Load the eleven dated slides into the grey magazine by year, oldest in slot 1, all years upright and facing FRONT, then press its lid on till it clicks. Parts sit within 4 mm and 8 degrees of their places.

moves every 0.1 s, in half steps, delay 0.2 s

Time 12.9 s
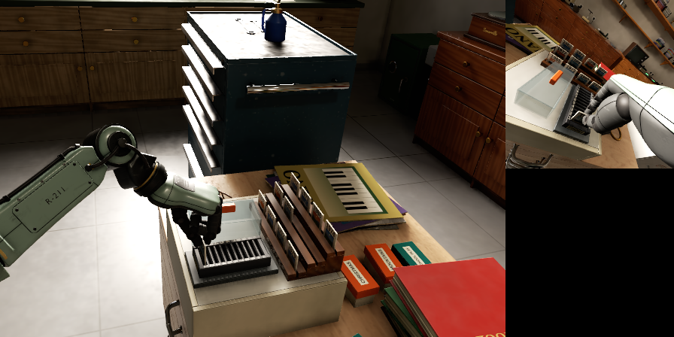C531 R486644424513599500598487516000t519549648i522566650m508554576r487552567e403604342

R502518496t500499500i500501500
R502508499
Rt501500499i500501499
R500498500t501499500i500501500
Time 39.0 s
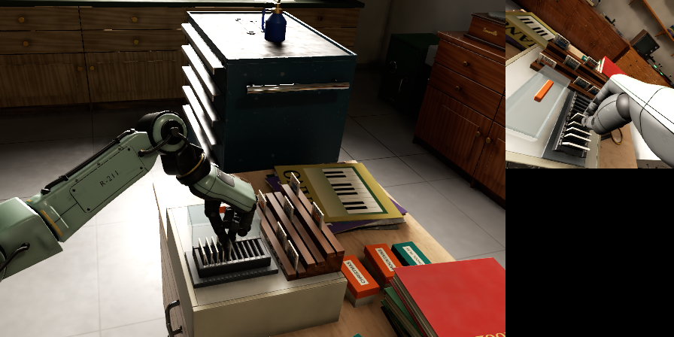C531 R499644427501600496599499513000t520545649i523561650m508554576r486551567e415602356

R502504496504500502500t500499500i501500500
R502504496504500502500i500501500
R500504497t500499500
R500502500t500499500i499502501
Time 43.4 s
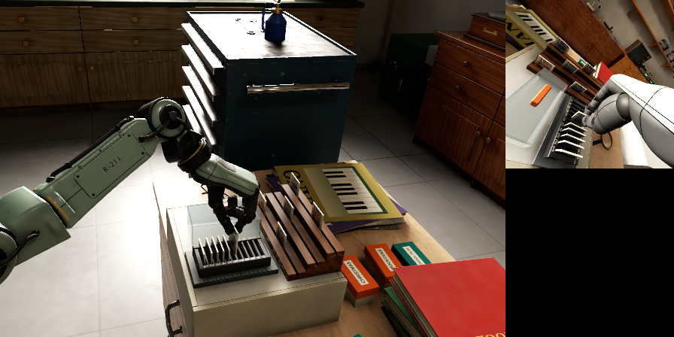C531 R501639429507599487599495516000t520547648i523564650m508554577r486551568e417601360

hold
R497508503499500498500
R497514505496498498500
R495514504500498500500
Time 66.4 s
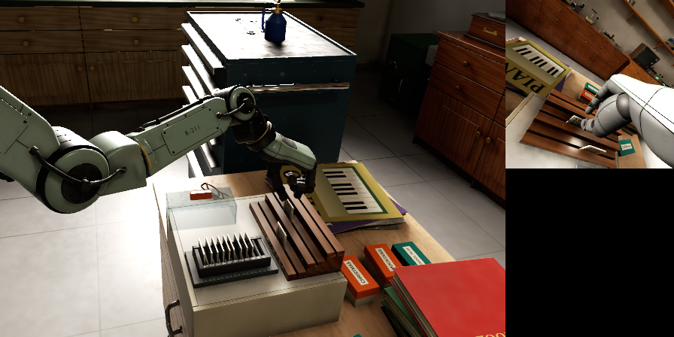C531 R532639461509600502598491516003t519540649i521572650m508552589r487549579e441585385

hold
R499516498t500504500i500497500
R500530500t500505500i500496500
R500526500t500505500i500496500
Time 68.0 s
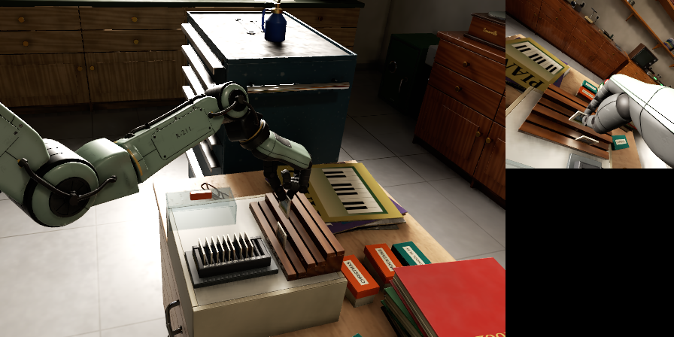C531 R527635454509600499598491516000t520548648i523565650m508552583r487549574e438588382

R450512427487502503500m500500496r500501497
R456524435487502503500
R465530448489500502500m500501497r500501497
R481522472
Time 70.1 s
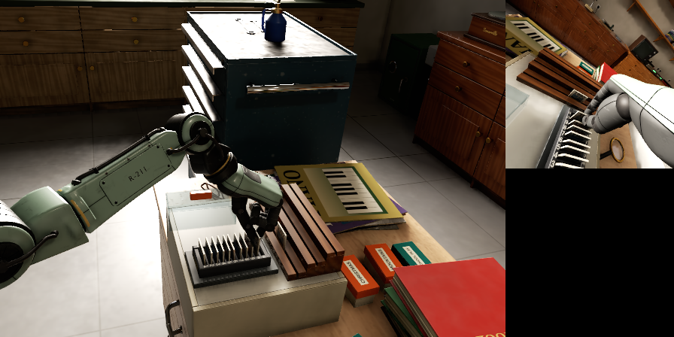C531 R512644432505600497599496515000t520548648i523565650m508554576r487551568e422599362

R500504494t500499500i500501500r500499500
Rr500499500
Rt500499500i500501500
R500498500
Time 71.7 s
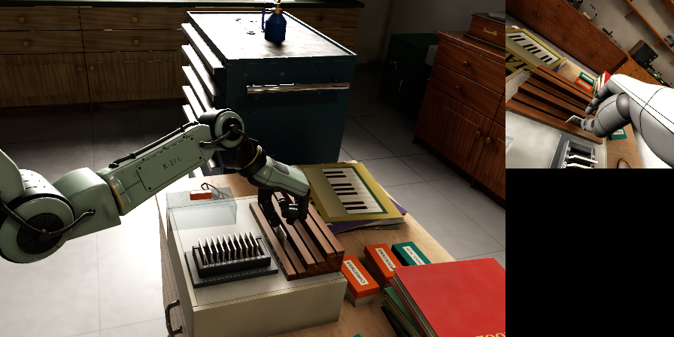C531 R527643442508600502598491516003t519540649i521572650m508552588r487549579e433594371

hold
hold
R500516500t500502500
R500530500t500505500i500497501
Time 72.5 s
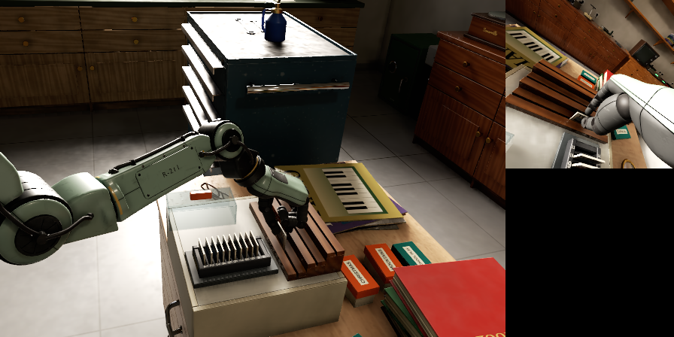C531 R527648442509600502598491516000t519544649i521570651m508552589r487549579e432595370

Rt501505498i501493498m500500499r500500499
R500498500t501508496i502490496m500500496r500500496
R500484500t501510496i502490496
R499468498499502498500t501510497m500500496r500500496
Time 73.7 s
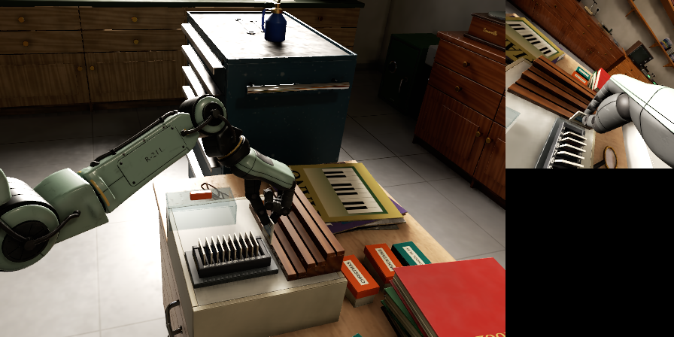C531 R518638435508599490599494516000t520548648i522565650m508552579r487550571e428596369

hold
R500502500
hold
hold
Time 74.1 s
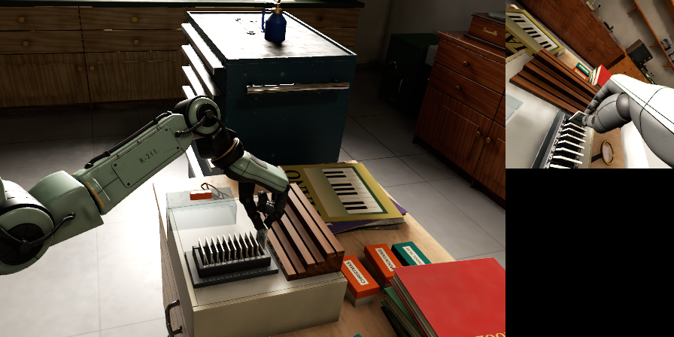C531 R516639434507599487599495515000t520548648i522565650m508553576r487551568e426597368

R496508501499498496500
R493514504498498491500
R493514504500500494500
R497508503504500499500
R502510493513500502500
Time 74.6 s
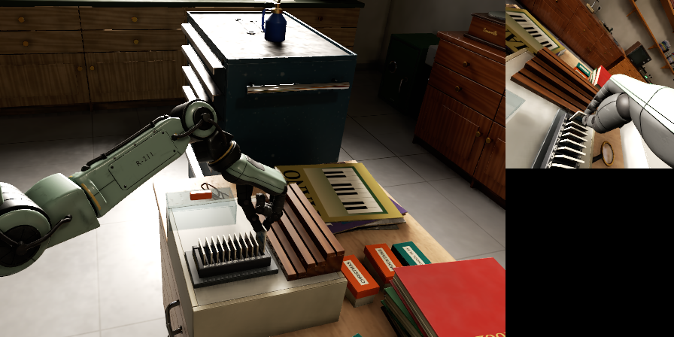C531 R515641434510599486598492516000t520548648i522565650m508553576r487551568e425597367

R505510488521502506500
R504506489
R502500496
hold
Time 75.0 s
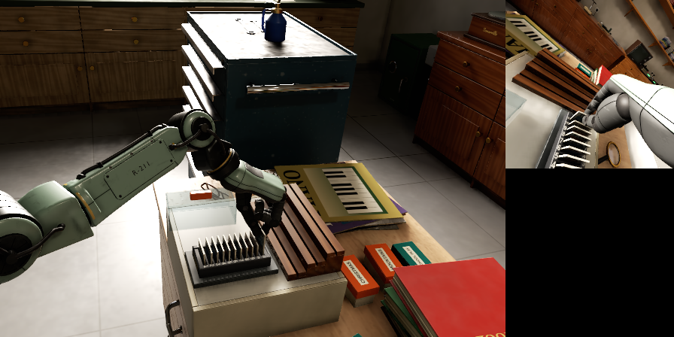C531 R515644433508600495599493515000t519548648i522565650m508553576r487551568e424599364

R498502501500500500500
hold
hold
R500500497504500502500t501505499i501495499
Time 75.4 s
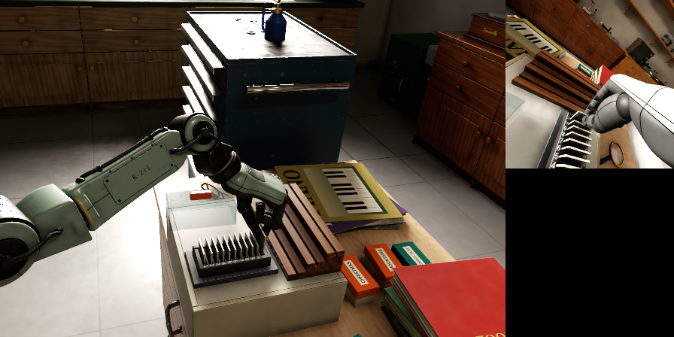C531 R515644433508600496599493514000t519548648i522565650m508553576r487551568e423599363

R502504496t499500500i500499500
R502504496504500502500t500499500i500501500
hold
Rt500499500
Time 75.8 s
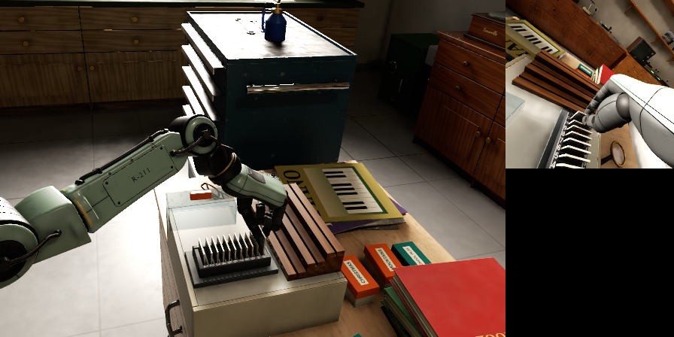C531 R515644433507600498599493514000t519548649i522566651m508553576r487551568e423599363

R500498500t500498500i500501500
R500490500t500494500i499505499m500500501r500500501
R498482501t500497500i499501499m500500502r500499503
R495478504t500496500i499503500m500501504r500498505
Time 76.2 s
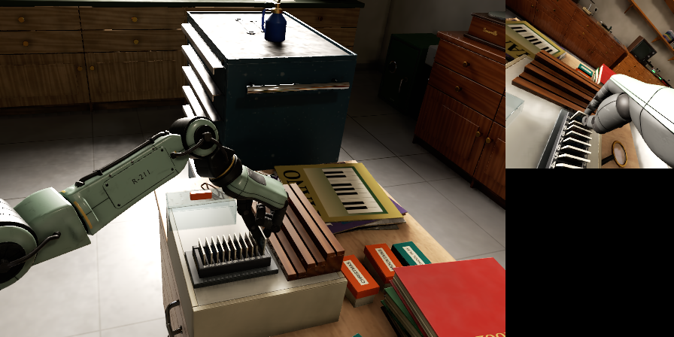C531 R515644432507600500599494514000t519547648i522567650m508553576r487551568e423599362

R494478508500498500500t500497500i499502500m500500505r500499507
R488480516t500494500i499506500r500499507
R478484524500496503500t500498500i500502500m500497506r500500506
R472490529t500496500i499504500m500498505
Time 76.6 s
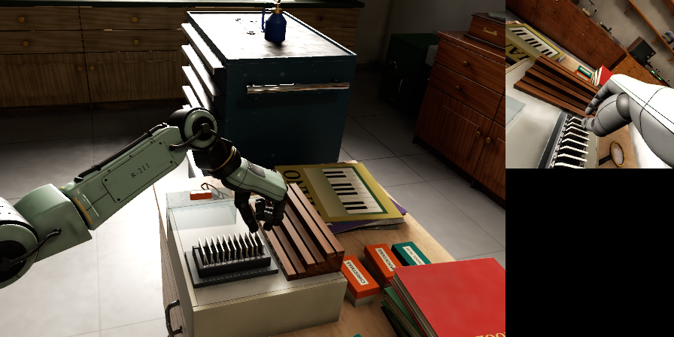C531 R514640433507600500599494515002t519542648i521571650m508554580r487549573e423599363

R472492532500496503500m500499505r500500502
R471494536500494503500t500494500i499505500
R471496536500494503500t501498500i500502500m499501502
R469496535501494504500t500496500i499504500m499501502
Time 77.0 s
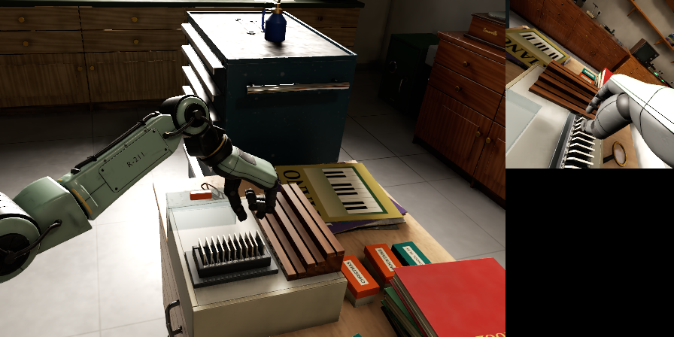C531 R509637439505600500598495517007t519537648i521575650m508551587r487549579e423599365

R471496533501496504500t500498500
R469498535501496504500t500495500i499505500m500500501
R471500533500494503500t500498500i500502500
R475500529500494503500t500496500i499504500
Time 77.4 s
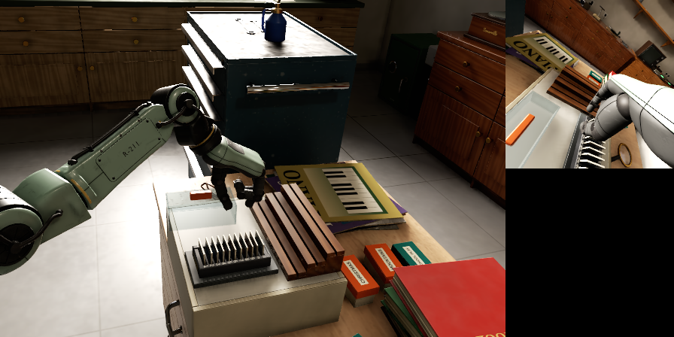C531 R502636447503600500598497521014t519533648i520579650m508552589r487549579e422598368

R481502524t500498500i499502500
R488504513500498503500t500495500i499505500
R497506503t501493500i500507500
Rt501491500i500509500
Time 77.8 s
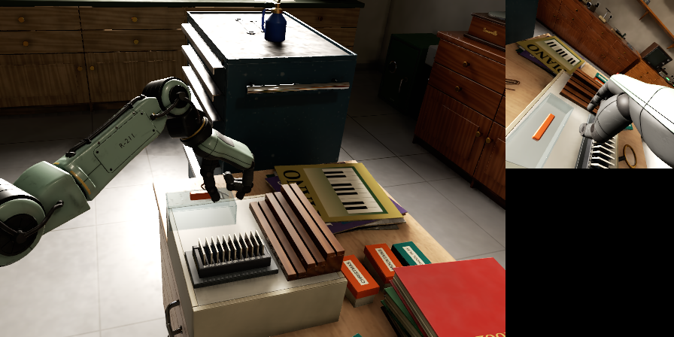C531 R496636454501600500597499524020t519529648i520583650m508552590r487549579e422597371

Rt500493500
hold
hold
hold
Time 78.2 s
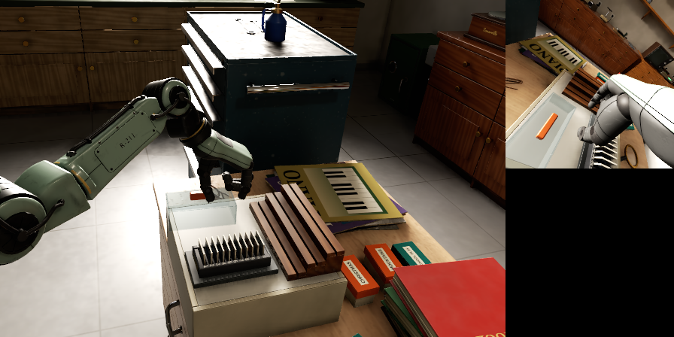C531 R496637454500600500597500525033t520521648i520592650m508552590r487549579e422597372

hold
R484498512500502500500t500499500i500501500
R465498527500504500500t500496500i500504500
R453498541500506500500
R449496545500506500500
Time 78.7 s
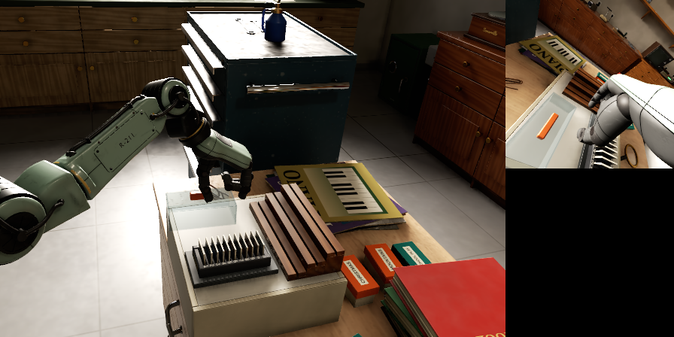C531 R495637455500600500597500524035t519519648i520593650m508552590r487549579e422597372

R453496541500504500500
R464500531500504500500
R478504517
R492504507
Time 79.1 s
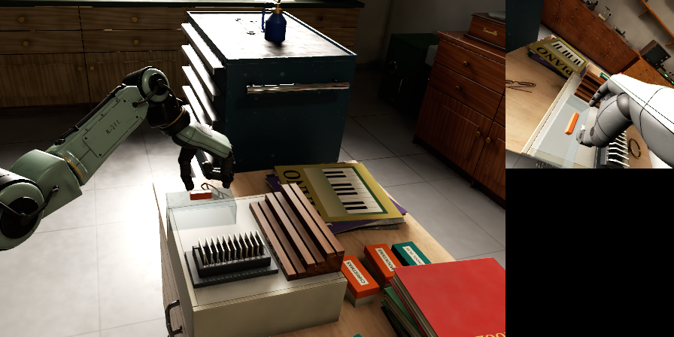C531 R484636464500600500598500521040t519515648i520597650m508552590r487549579e419595377

R500502500
hold
hold
hold
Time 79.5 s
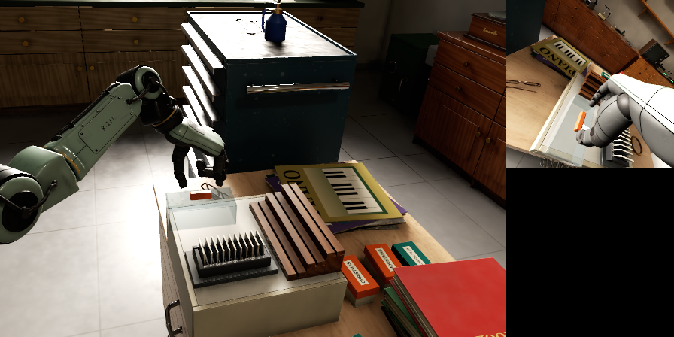C531 R481637466500600500598500519040t519515648i520597650m508552590r487549579e419595379

hold
R500520500500494500500
R502538499500490500500
R502534499500492500500
R500520500t500503500i500498500
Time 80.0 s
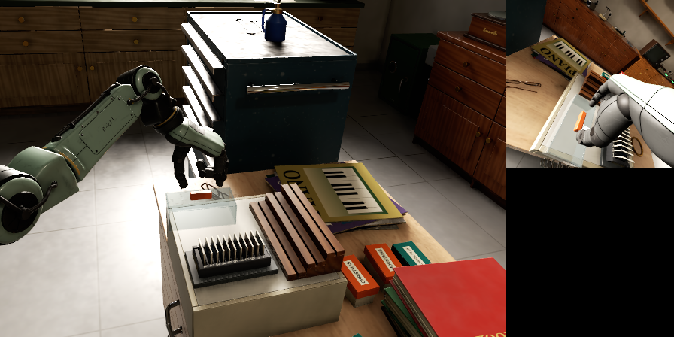C531 R481639466500600500598500521040t519515648i520597650m508552590r487549579e419595378

R499514498t500506500i500495500
hold
R500502500t500504500i500495500
Rt500503500i500495500
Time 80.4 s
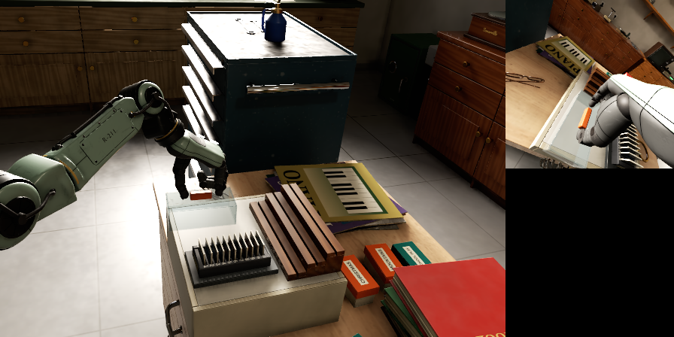C531 R481645466500600499597500525036t519518648i520595650m508552590r487549579e418596376

Rt500503500i500495500
Rt501498500i500495500
Rt501501500i500498500
Rt500506499i500494499m500500498r500500499
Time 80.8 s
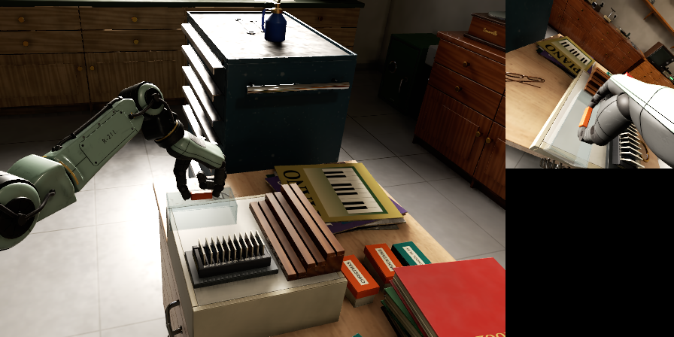C531 R481645466500600500597500525030t519522648i520589650m508552590r487549579e418596376

R500498500t501512499i501490498m500500496r500500496
R500490500t500513499i501488498
R500478500t501513498i502487498m500500496r500500496
R500460500t501513498m500500496r500500497
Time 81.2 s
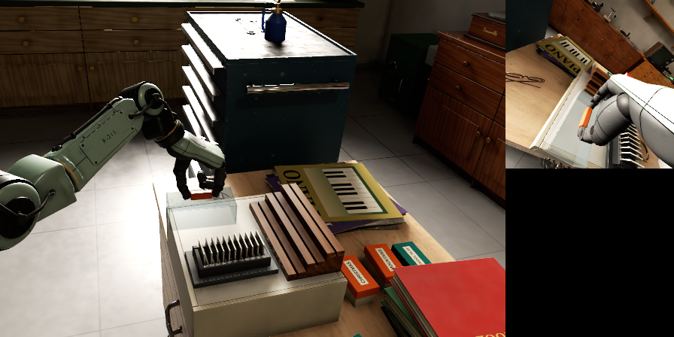C531 R481645466500600500597500525028t520522648i520587650m508552587r487549578e418596376

R502446496m500500496r500500497
R512446477m500500496r500501497
R522456455500498500500
R531464436500496500500m500500496r500501497
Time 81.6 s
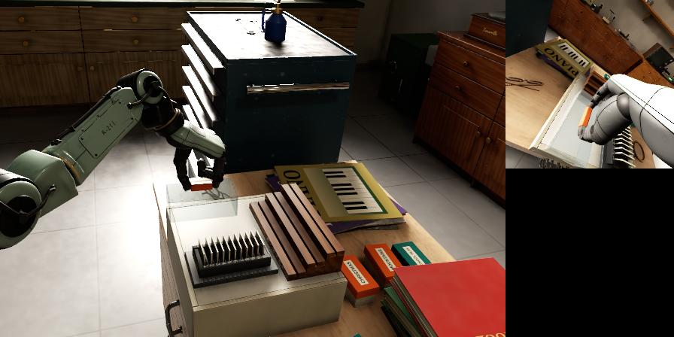C531 R482637466500600500597500525027t520523649i520587650m508552582r487549573e418596377

R539468423500496500500
R541476419500496500500m500501497r500501497
R541480419500496500500
R540488421
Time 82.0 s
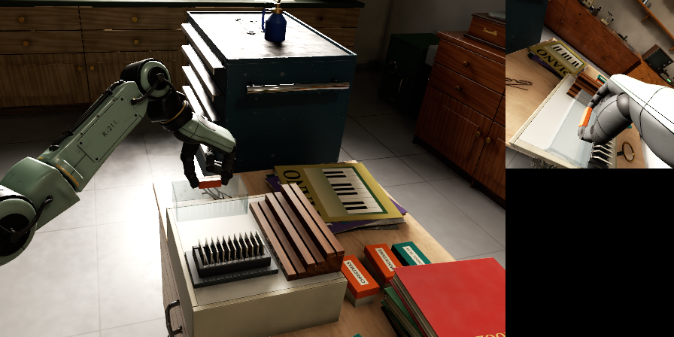C531 R488628453500600500596500527027t520523649i520587650m508552578r487550570e419598370

R538496422497496500500m500501499r500501499
R535508430
R528520447500498500500
R515534471
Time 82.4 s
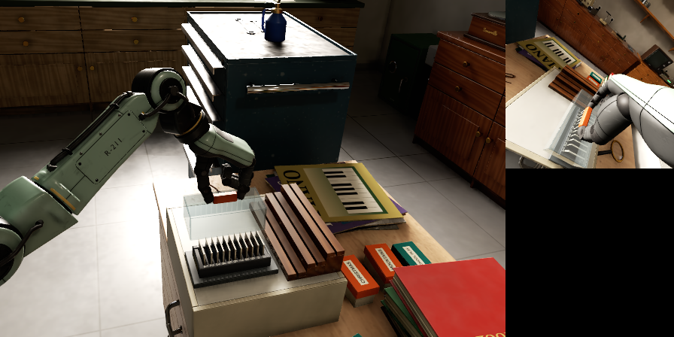C531 R497626435500600500595500530028t520523649i520587650m508554576r487551568e419601360

R505538490
R500528500
R498514501
hold
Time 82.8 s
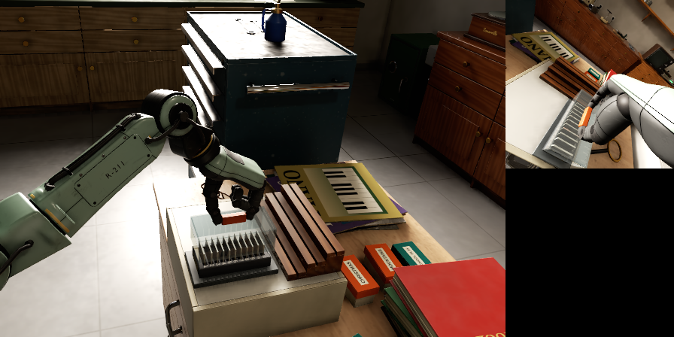C531 R501632428500600500595500531028t520523649i520587650m508554576r487552567e417602355

hold
hold
hold
hold
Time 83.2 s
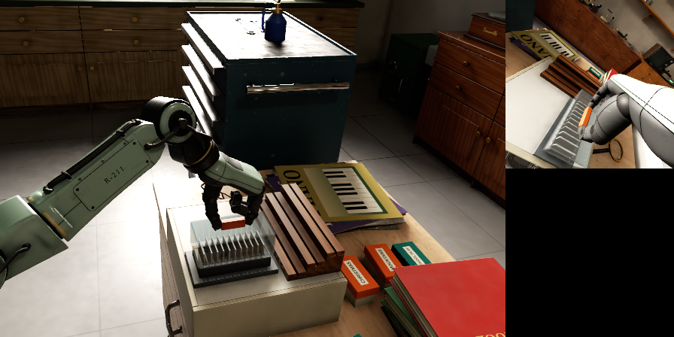C531 R501634428500600500595500531028t520523649i520587650m508554576r487552567e416602355

R502506499
R502512499
R499520498
R500526500
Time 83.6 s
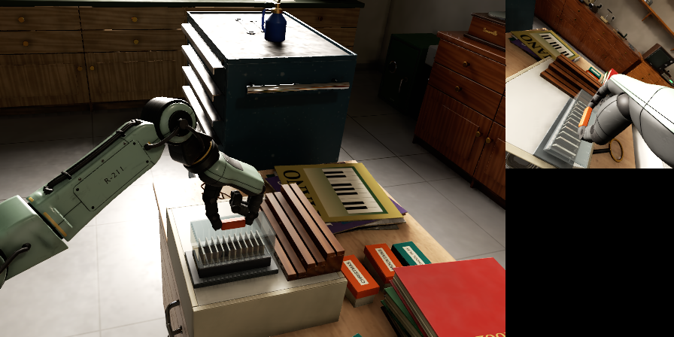C531 R501635428500600500595500531028t520523649i520587650m508554576r487552567e416602355

R500526500
R500520500
R499510498
hold
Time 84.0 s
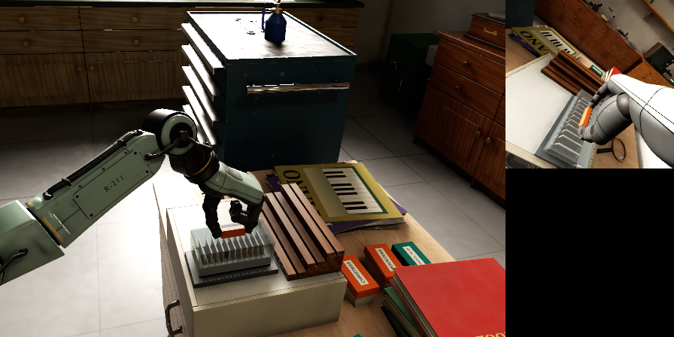C531 R501640428500600500595500531028t520523649i520587650m508554576r487552567e415602354

hold
R500500500
R500502500
R500510500
R500518500
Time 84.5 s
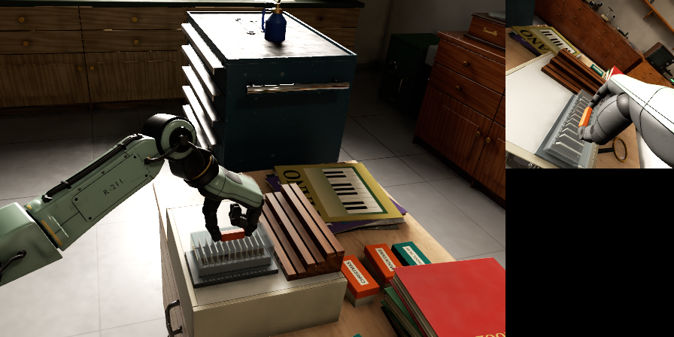C531 R501641428500600500595500531028t520523649i520587650m508554576r487552567e415602353

R500528500
R499540498
R499544498
R499548498
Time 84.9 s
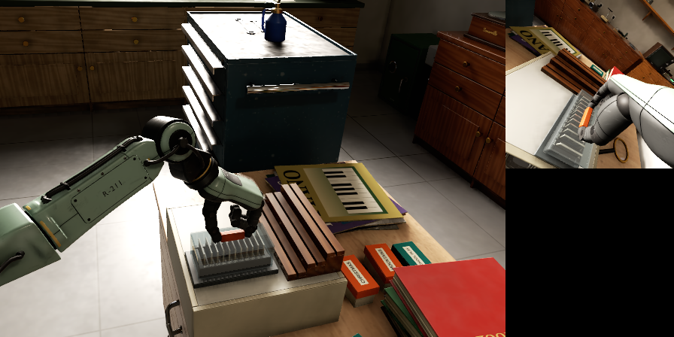C531 R501642428501600501595499531029t519522648i520586650m508554576r487552567e415602353

R499538498
R496524498
R496510498
R496498498
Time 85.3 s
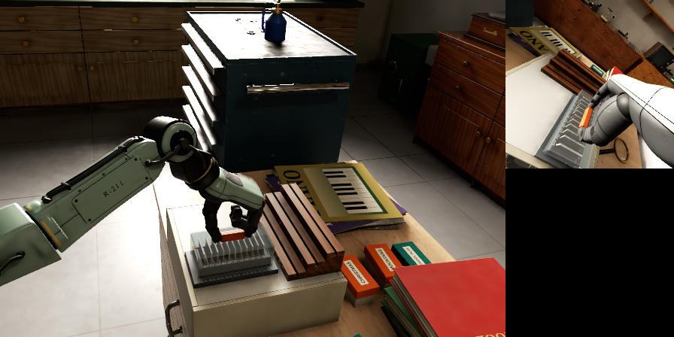C531 R501642428500600501595500530029t519521648i520585649m508554576r487552567e415602354

R499494498
R500492500
hold
hold
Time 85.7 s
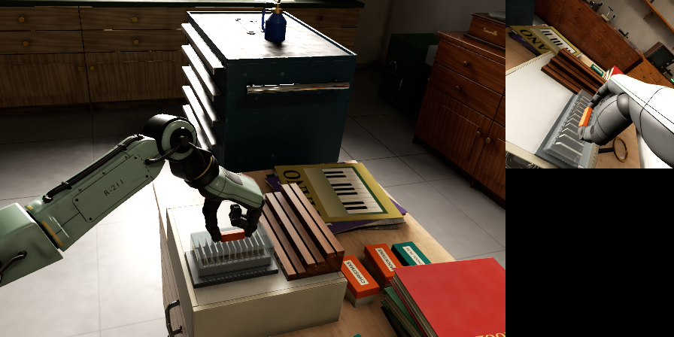C531 R501642428500600500595500531029t520523649i520587650m508554576r487552567e415602353

R500496500t500510499i501490498
R500498500t500503500i500497500
R500500500t500500499i500501500
Rt500499500
Ri500501500
Rt500499500i500501500
Rt500498500i500503500
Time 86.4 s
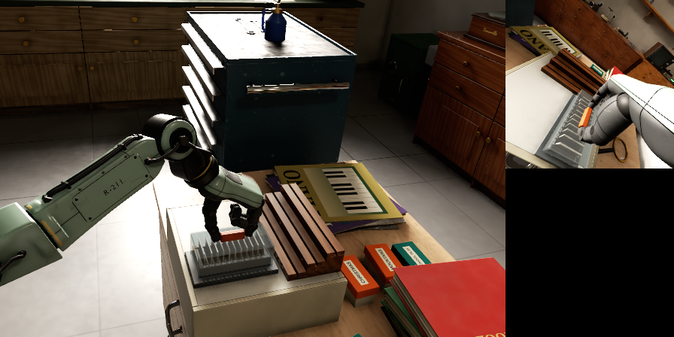C531 R501642428500600500595500531032t519520649i520589650m508554576r487552567e415602353

R499496498t500494500i500507500m500499504r500499503
R499488498t500492500i500509500m500498508r500499506
R500480500t500493500i500509500m500498509r500499506
R500466500m500500508r500499507
R500452500m500500506r500499506
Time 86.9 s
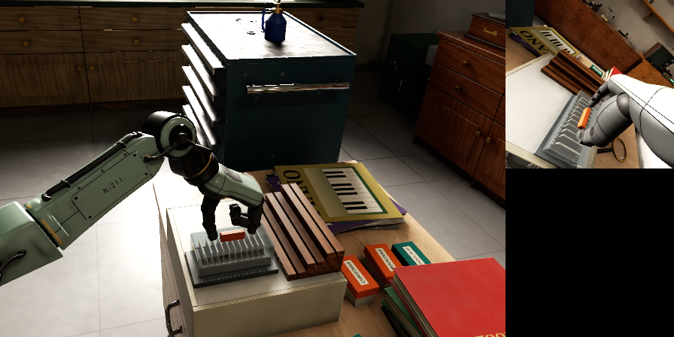C531 R501640428500600500595500531041t519514649i520597650m508552581r487550572e415602354

R500444500r500498505
R500442500m500500502
R500450500
R500464500
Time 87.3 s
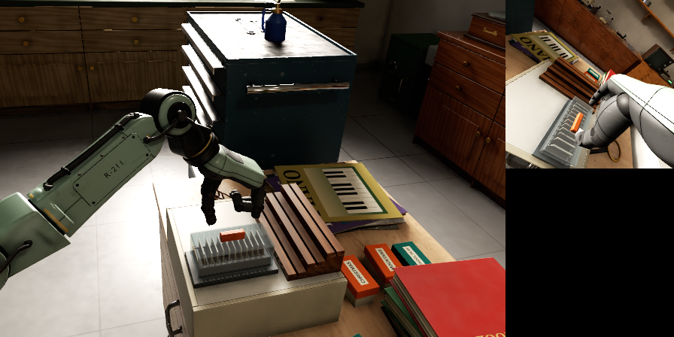C531 R501629428500600500595500531046t519511649i520601650m508552589r487549579e417602355

R500476500
R501486502
hold
hold
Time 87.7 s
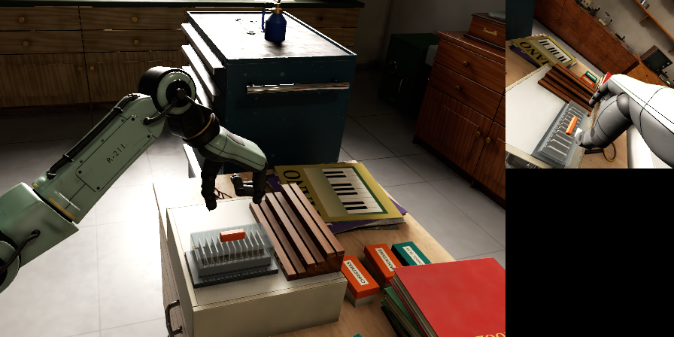C531 R501622428500600500595500531046t519511649i520601650m508552589r487548579e419601358

hold
hold
hold
hold
